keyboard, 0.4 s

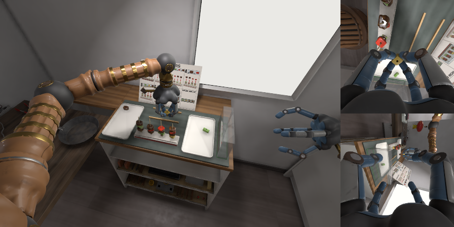R 450 499 392, -92 33 23, -5 -67 74, 112, tips 0 -66 179, 66 0 179, 0 66 178, -66 0 178. L -18 586 599, 0 100 1, -70 -1 71, 23, tips 0 21 178, 20 0 177, -1 -21 178, -20 0 177. Base. Head 7 45. Camera 759, 0 71 71, 100 0 0

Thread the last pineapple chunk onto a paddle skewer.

L> a59 r34 s25 q2 x15 index 1 0 0 ring -1 -1 1
